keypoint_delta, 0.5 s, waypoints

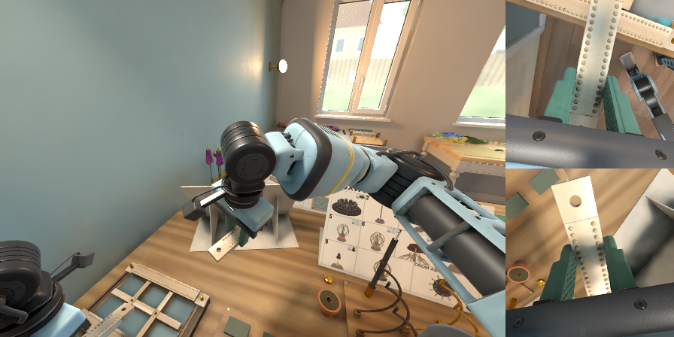R -33 292 275, -12 97 20, -74 -22 64, 29. L -326 433 138, -1 100 0, 96 0 -27, 29. Base. Head -24 26. Camera 568, 0 44 90, 100 0 0

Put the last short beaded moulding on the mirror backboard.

R419586476491496499529512457 L500501500473500507528500492 B500500500
